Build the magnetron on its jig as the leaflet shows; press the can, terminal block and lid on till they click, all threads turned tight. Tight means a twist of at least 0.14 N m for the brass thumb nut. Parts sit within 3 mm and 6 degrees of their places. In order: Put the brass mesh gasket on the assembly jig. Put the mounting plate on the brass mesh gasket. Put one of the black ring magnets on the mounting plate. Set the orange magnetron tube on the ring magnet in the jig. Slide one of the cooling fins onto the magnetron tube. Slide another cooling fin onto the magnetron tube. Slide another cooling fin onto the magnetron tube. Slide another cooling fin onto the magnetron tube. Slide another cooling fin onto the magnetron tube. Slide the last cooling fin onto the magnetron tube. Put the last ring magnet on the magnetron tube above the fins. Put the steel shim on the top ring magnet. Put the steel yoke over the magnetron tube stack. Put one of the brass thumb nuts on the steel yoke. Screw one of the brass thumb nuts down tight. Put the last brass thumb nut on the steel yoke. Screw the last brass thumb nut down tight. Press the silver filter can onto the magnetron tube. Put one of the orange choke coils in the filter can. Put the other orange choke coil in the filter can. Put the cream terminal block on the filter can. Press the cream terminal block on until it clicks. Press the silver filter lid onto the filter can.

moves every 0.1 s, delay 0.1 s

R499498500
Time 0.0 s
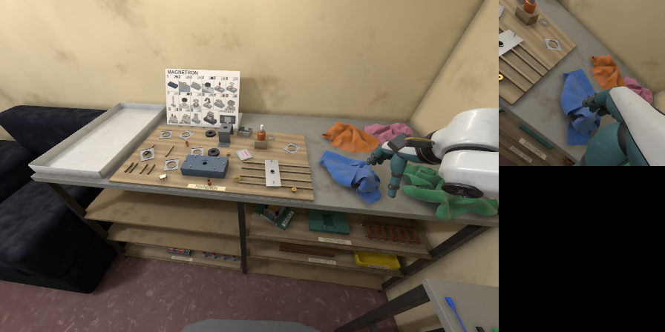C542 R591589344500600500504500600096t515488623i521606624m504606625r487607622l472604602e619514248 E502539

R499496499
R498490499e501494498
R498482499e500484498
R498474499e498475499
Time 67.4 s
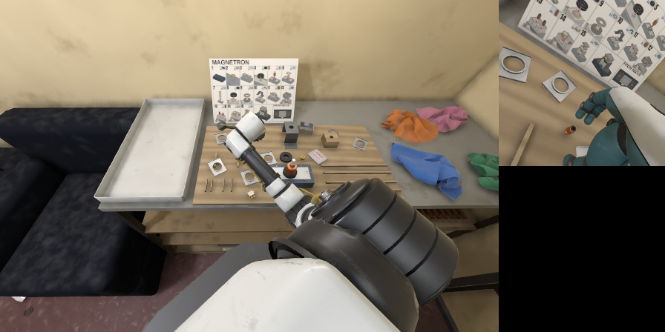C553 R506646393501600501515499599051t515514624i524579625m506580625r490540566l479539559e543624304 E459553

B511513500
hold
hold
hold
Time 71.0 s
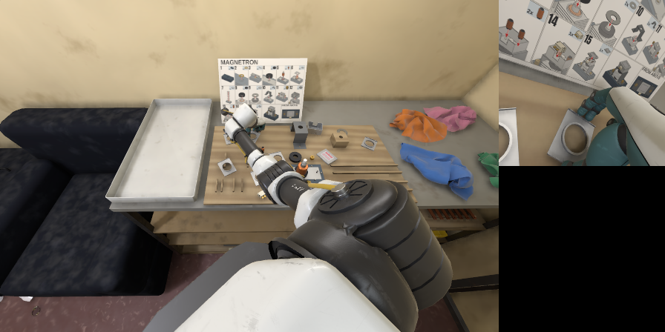C553 R507661424500600501540499591065t515506624i523586625m506586625r490540566l479539559e523610324 E459553

Rt500502500i500499500m501500500
Rt500508500i500499500m500499500r500501499
Rt500511500i500497501m500497500r500500498l500501498
R500497498t500510500r500500497l501500497
R500495498t501509500i500495500m500495500r500500497l501500497
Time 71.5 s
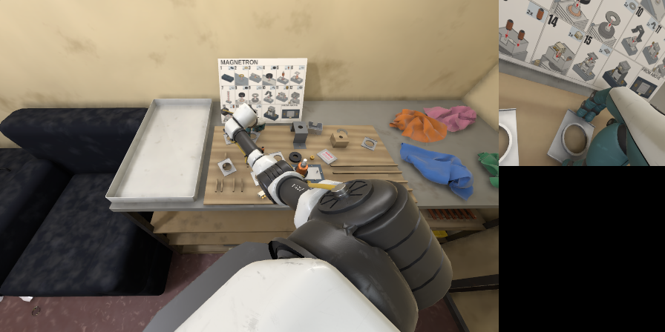C553 R507661424500600501540499591056t515512624i523582625m506583625r490540565l478539558e523610324 E459553

R500489498t501509499i500495499m500495499r500500497l501501498
R500482498501499499500t501510499m500494499r500500497l500501498
R501475495501494499500t501511499i500495500m500494499l500501498
R501472491500489500500t501512499i500494500m500493499r500501497l500500498
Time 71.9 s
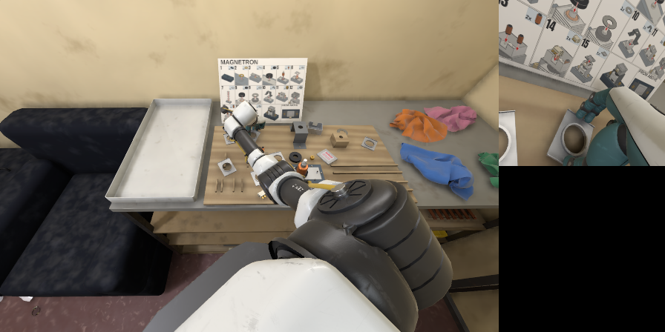C553 R507657424501600501539498592054t515513624i524581625m507583625r490540561l479540555e525611323 E459553

R502471489500485500500t501514499l500501498
R502472488500484500500t501515498i499493499m499492498r500501498l500501498
R501477489500485500500
R500480491500487500500r500501498l500501498
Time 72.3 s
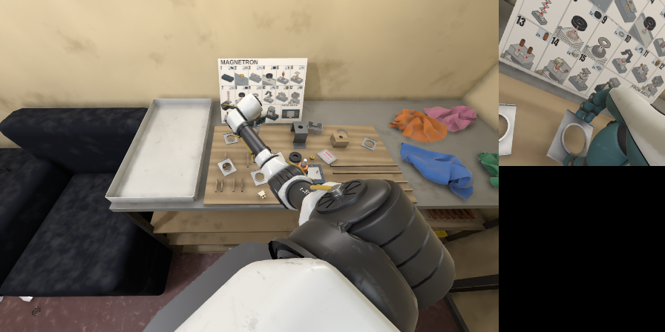C553 R508646420501600502520498598054t514513625i524580626m507583625r490541558l478541553e534614321 E459553

R500485493500490500500
R500489494500493500500
R500493496499496500500r499501499
R500496498
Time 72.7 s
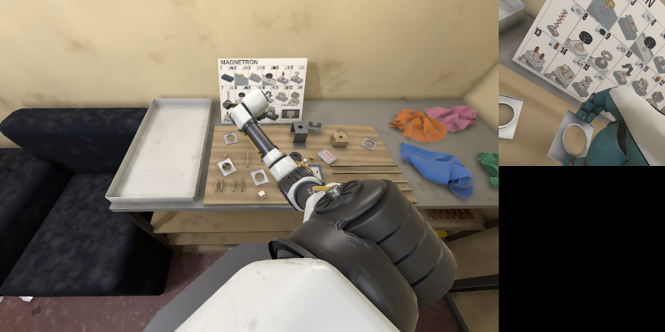C553 R508641418501600502508498600054t514512624i523580625m506583625r490542557l478542551e538614321 E459553

hold
hold
hold
B499501496
B497503483
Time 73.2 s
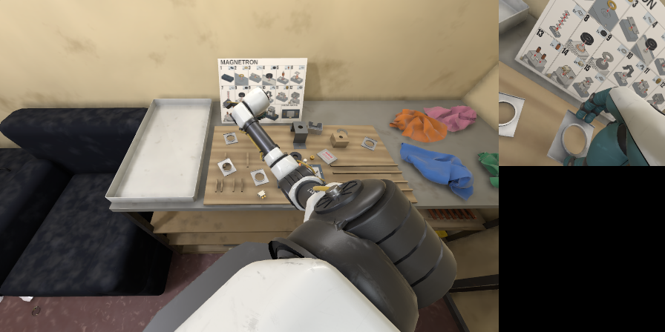C553 R508641418501600501507499600054t514512624i523580625m506583625r490542556l478542551e539613321 E459553

B494506465
B491509448
B489510440
B488511436
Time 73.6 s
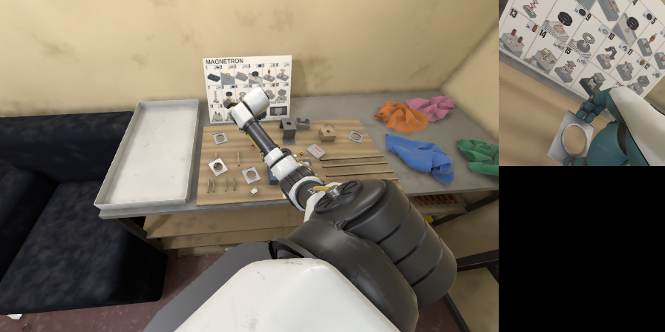C553 R508641417501600501507499600054t514512624i523580625m506583625r490542556l478542551e541613318 E459553

B488511439
B490509449
B494506464
B497503483
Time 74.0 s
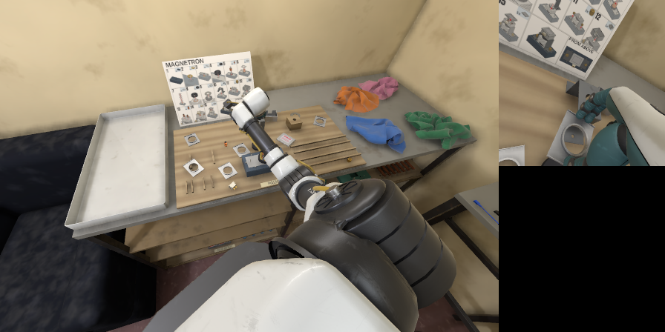C553 R508641418500600501507499600054t514512624i523580625m506583625r490542556l478542551e539613322 E459553

hold
hold
hold
hold
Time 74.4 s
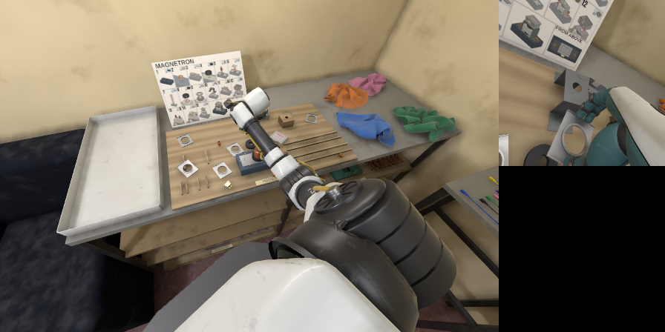C553 R508641418501600501507499600054t514512624i523580625m506583625r490542556l478542551e539613321 E459553

hold
hold
hold
hold
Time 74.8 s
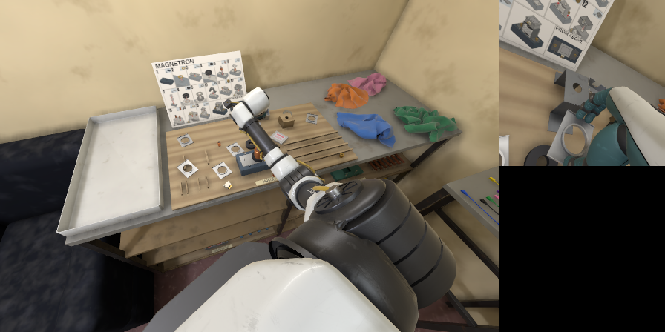C553 R508641418501600501507499600054t514512624i523580625m506583625r490542556l478542551e538613321 E459553

hold
R500486498
R500475497500498500500
R501473493500491500500
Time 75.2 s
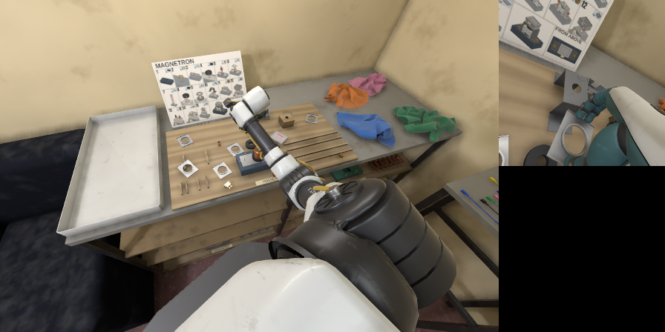C553 R508637417501600501506499600054t514512624i523580625m506583625r490542556l478542551e539612322 E459553

R502481489500485500500
R502488486500481500500
R502491486500480500500
R502492486500479500500
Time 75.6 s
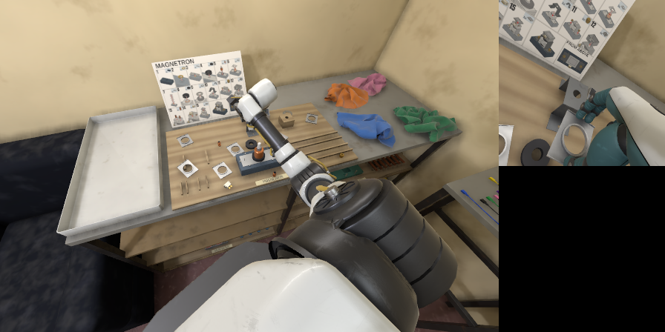C553 R509632413501600501483499599054t514512624i523580625m506583625r490542556l478542551e549611322 E459553

R501492486500479500500
R501492486500480501500
R501493486500480501500
R502493486499480500500
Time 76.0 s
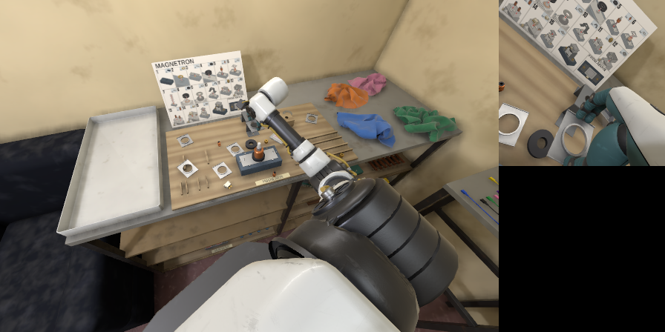C553 R509630408500600502456499590054t514512624i523580625m506583625r490542556l478542551e563606322 E459553

R501493486499479500500
R501493486500480500500
R501493487500480501500
R501492487500480501500
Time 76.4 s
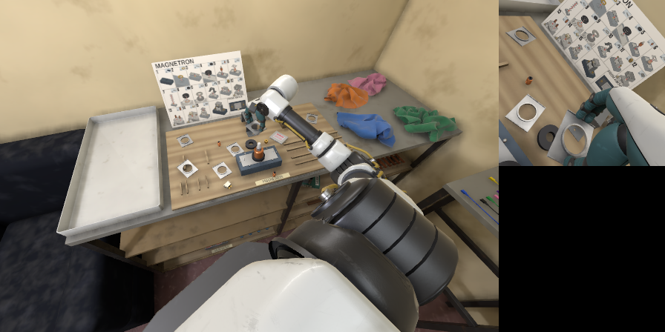C553 R510627403500600501433499574054t514512624i523580625m506583625r490542556l478542551e574598323 E459553

R502492487500480500500
R501493486500480500500
R501493486500479500500
R501493486499479500500
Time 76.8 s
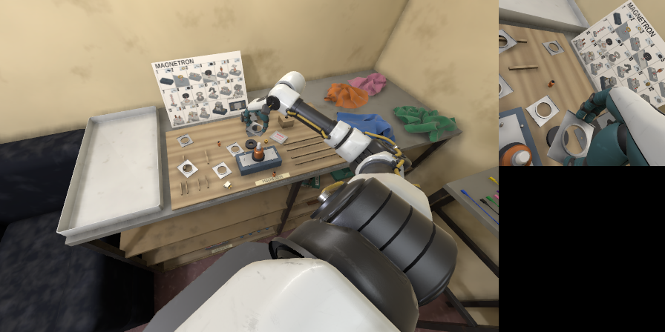C553 R510625398500600501415499553054t514512624i523580625m506583625r490542556l478542551e582588324 E459553

R501492487499480500500
R501493487499480500500
R501493487500480500500
R501493487500480500500
